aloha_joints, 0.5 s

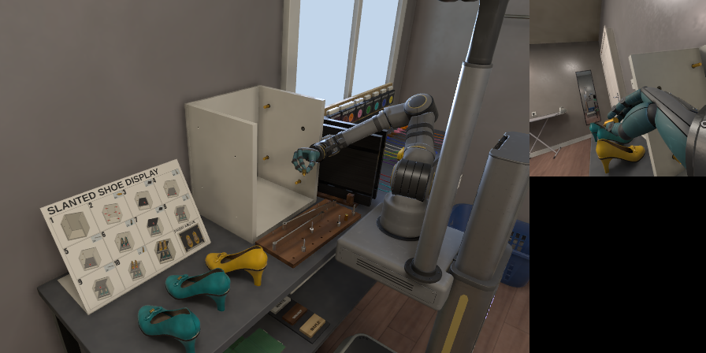R joints 77 56 70 121 39 66 -68, 347 115 275, -55 78 -32, 64 63 43, 4, tips 13 30 104, 20 46 105, 5 47 105. Torso joints 574. Base. Camera -232 986 773, 58 -68 -45, -76 -65 2
[1.349, 0.984, 1.225, 2.113, 0.681, 1.159, -1.181, 0.05, 0.013, 0.030, 0.104, 0.020, 0.046, 0.105, 0.005, 0.047, 0.105, 0.574, 0.000, 0.000, 0.000]

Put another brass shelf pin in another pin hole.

[1.375, 1.020, 1.234, 2.167, 0.969, 0.886, -1.093, 0.00, 0.013, 0.038, 0.102, 0.019, 0.042, 0.104, 0.005, 0.043, 0.103, 0.574, 0.000, 0.000, -0.001]
